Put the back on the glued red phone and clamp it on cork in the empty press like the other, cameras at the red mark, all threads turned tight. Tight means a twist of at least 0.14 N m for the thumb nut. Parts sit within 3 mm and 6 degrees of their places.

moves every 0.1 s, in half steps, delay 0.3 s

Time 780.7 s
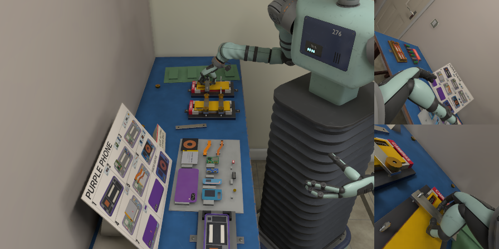C536 R512709613500600499400500505009t514525590i515555591m506537553e605665596 L570645393431494572570471565081t513510603i518411604m503411605e679607391

Rt500499500i500501500e505488517
Rt500499500
Rt500498500i499502500e502492511
R498496500t499497500i499503500
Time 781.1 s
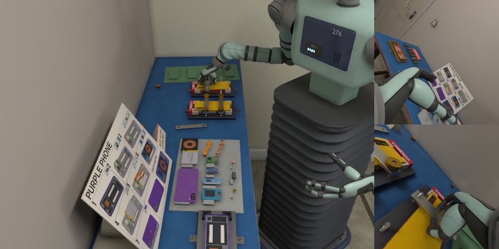C536 R512709613500600499400500505009t514524590i515555591m506537553e605664596 L570645393431494572570471565081t513510603i518411604m503411605e679607391

R497486493500496500500t499494500i499506500m500500501
R495474485500488500500m500499505
R489470468500472500500m500500505
R485470449500456500500m500500505
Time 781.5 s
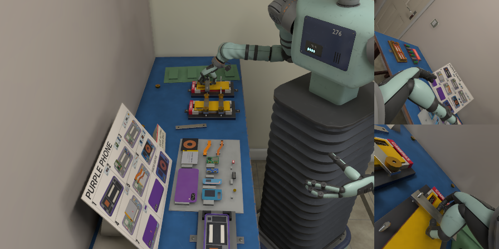C536 R512709613500600500400500505013t514522590i514557591m506537553e606662599 L570645393431494572570471565081t513510603i518411604m503411605e679607391

R481476436500448500500m500500505
R478482427498446500500e464488530
R475488414498444500500m500500503e454498520
R472490404498446500500
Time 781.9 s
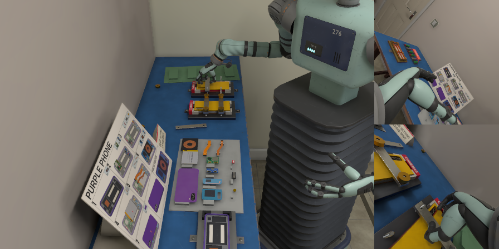C536 R510703606500600500401500485020t514517590i514562591m506537558e604659604 L570645393431494572570471565081t513510603i518411604m503411605e679607391

R473492402500450500500
R473496402500450500500
R470498403498452500500e426510495
R472498404498452500500e421514486
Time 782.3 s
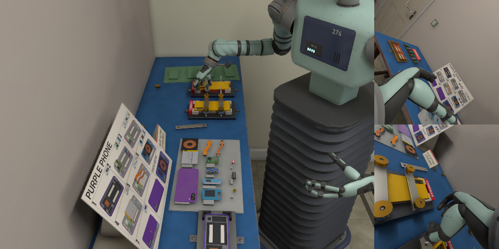C536 R505701588500600500416501446020t513517590i514562591m506537562e595658610 L570645394431494572570471565081t513510603i518411604m503411605e679607391

R472500404498450500500
R472506406498448500500
R475508414498446500500
R479510423498446500500e421506462
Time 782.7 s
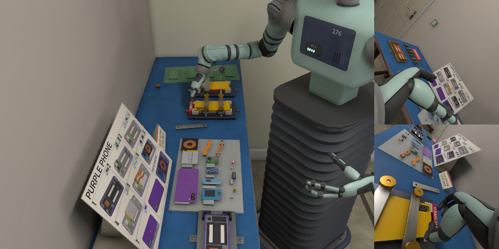C536 R498701566500600501441501419020t513517590i514562591m506537562e578660609 L570645394431494572570471565081t513510603i518411604m503411605e679607391

R481516434500446502500
R486524443500450502500
R491528462500466500500
R496528479498482500500
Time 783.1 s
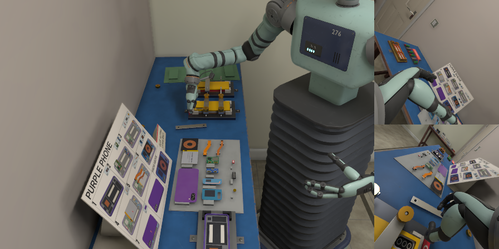C536 R493703546501600500479501402020t513517590i514562591m506537562e559661602 L570645393431494572570471565081t513510603i518411604m503411605e679607391

R499516492498492500500
hold
R502498502
hold
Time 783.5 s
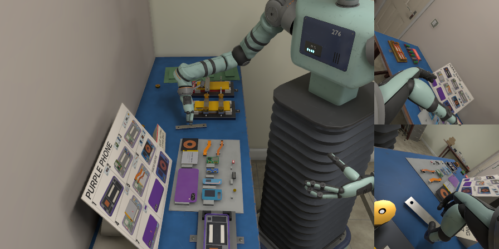C536 R490710537500600500506500400020t513517590i514562591m506537562e549662594 L570645393431494572570471565081t513510603i518411604m503411605e679607391

hold
hold
R502496502
hold
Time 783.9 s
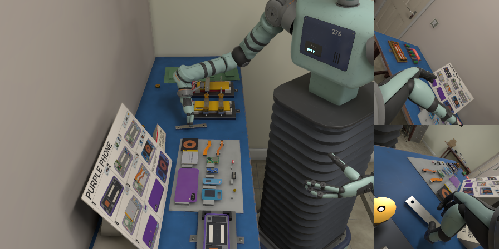C536 R490711537500600500507500400020t513517590i514562591m506537562e549663594 L570645393431494572570471565081t513510603i518411604m503411605e679607391

hold
R501506504
R501516504
R499522504
R500524502
R502520500
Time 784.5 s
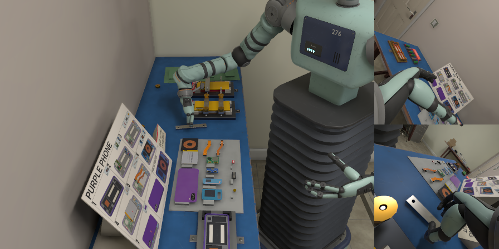C536 R490712537500600500507500400020t513517590i514562591m506537562e549663594 L570645393431494572570471565081t513510603i518411604m503411605e679607391

R502512500
R502504502
Ri500500501
hold
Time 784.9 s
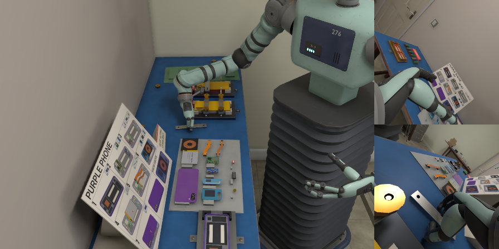C536 R490717537500600500507500400020t513517590i514562591m506537562e550664592 L570645393431494572570471565081t513510603i518411604m503411605e679607391

hold
Rt501505500i501495501
Ri501490500
Ri501495500
Ri500495500
Ri500502500
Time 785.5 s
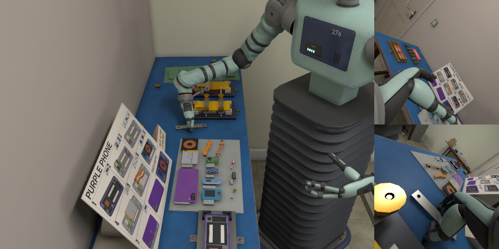C536 R490717537500600500507500400017t514519590i514560591m506537562e550664592 L570645393431494572570471565081t513510603i518411604m503411605e679607391

hold
Rt500501499i501497499
Rt500505498i501492498m500500497
Rt501509497i502489496
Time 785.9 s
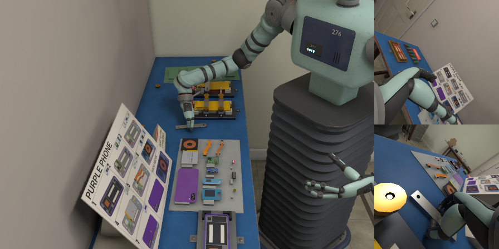C536 R490717537500600500507500400011t514522590i515555591m506537562e550664592 L570645393431494572570471565081t513510603i518411604m503411605e679607391

hold
Rt501511496i502489496m500500497
hold
R502492502m500500497
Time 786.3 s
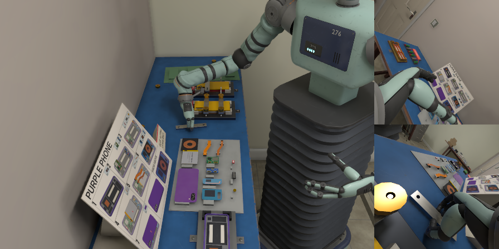C536 R490717537500600500507500400010t514523590i515553591m506537560e550664592 L570645393431494572570471565081t513510603i518411604m503411605e679607391

R502478502500502500500m500500497
R505462509500514500500e515496519
R511448520500530500500e535496533
R517444531500542500500i501488494m500500498e548494541
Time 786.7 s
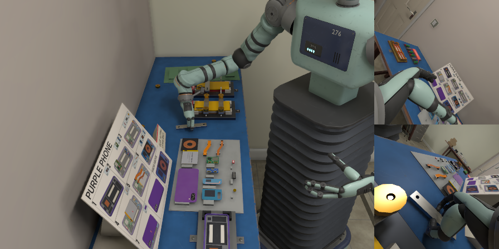C536 R490716537500600500507500400009t515523591i516553592m506537556e550664592 L570645393431494572570471565081t513510603i518411604m503411605e679607391

R521452540500548500500
R524464547500552500500
R529470556500552500500
R533476565498552500500e587498526
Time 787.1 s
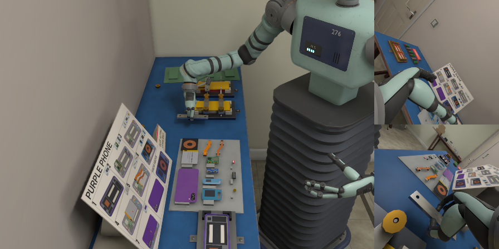C536 R493706543500600500482500402009t515523591i515553592m506537554e557663599 L570645393431494572570471565081t513510603i518411604m503411605e679607391

R538482572500552500500e595498517
R543486579500550500500e597492513
R543490587500550500500e598488507
R543494587500550500500e596488497
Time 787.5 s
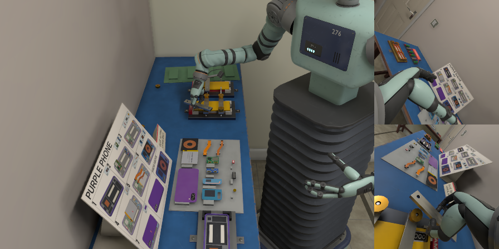C536 R499700556500600500444500417009t515523591i515553592m506537553e573662606 L570645393431494572570471565081t513510603i518411604m503411605e679607391

R542498583500548500500e588490487
R542500583502546500500e582488484
R545500587502542500500e576484485
R547502592500540500500e570482482
